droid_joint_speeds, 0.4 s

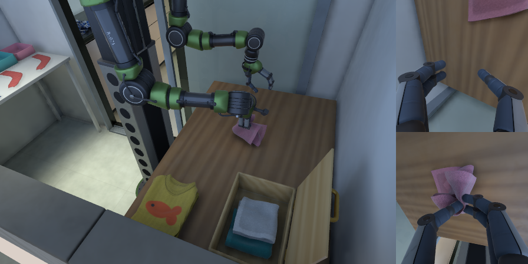R joints -19 -1 89 55 -75 98, 429 30 120, -1 28 -96, 3 -96 -28, 0, tips 0 -7 142, 12 9 145, -12 8 145. L joints 11 -16 111 -1 -104 -12, 413 274 138, 53 0 -85, -85 0 -53, 59, tips 0 39 146, 12 -38 147, -12 -37 147. Torso joints 795. Base. Camera 659 -713 813, -39 61 -69, 87 48 -7

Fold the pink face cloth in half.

[0.20, -0.08, 0.10, 0.19, -0.13, -0.11, 1.00, 0.000, 0.000, 0.000, 0.000, 0.000, 0.000, 0.000, 0.000, 0.000, 0.00, 0.00, 0.00, 0.00, 0.00, 0.00, 0.53, 0.000, 0.000, 0.000, 0.000, 0.000, 0.000, 0.000, 0.000, 0.000, 0.000, 0.000, 0.000, 0.000]
